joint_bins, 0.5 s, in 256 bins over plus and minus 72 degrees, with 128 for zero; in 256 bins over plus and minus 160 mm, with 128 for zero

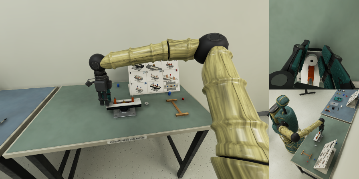R joints 121 26 70 104 116 79 -1, 675 22 92, 0 -1 -100, 95 -31 0, 33. Torso joints 467. Head -14 32. Camera 137 -22 488, 82 -21 -53, -24 -97 0

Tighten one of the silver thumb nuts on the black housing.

119 132 140 133 121 136 32 75 127 128 128
